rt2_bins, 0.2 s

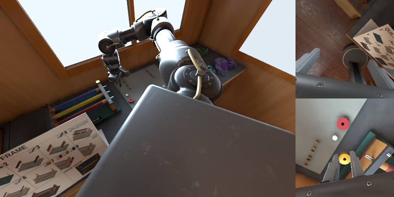R 479 -458 150, 0 0 -100, -27 96 0, 23. L 539 333 418, 0 0 -100, 0 -100 0, 110. Base. Head -64 53. Camera 83 -68 702, 26 -55 -80, -90 -44 0

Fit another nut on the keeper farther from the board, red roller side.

0 144 161 135 128 128 130 255 128 128 128 128 128 128 0 128 128 128 128 128
